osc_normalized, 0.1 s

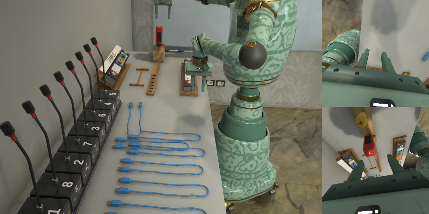R 511 -410 1087, 0 35 -94, -100 -1 0, 68. L 300 300 911, 0 0 -100, 100 0 0, 35. Base. Camera 382 1554 1474, 6 -88 -47, -100 -7 1

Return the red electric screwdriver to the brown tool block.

[-0.049, 0.001, 0.013, -0.004, -0.005, -0.002, -0.23, 0.000, 0.000, 0.000, 0.000, 0.000, 0.000, 0.36, 0.000, 0.000, 0.000]
